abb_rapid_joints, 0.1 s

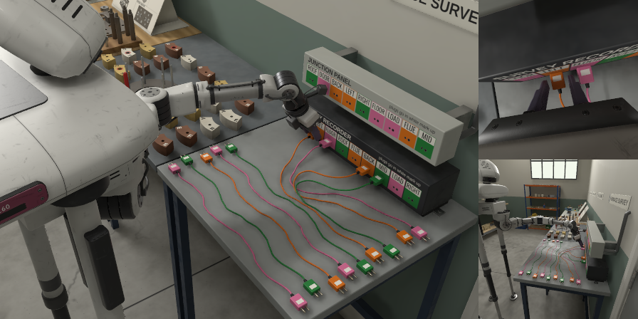R joints -48 86 87 82 -73 -65 -27, 934 52 50, 49 -9 -87, -17 -99 1, 38. Torso joints 622. Base. Camera -122 -757 941, 54 58 -60, 73 -68 0
MoveAbsJ [-48.1,86.1,86.9,82.2,-73.2,-65.2,-26.9], vmax, fine, tool0;
g_MoveTo 37.8;
Set_torso [621.7];
Set_base [0.0,0.0,0.0];

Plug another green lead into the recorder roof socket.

MoveAbsJ [-49.0,86.8,86.3,83.8,-73.4,-66.2,-27.7], vmax, fine, tool0;
Set_base [0.3,0.0,0.0];
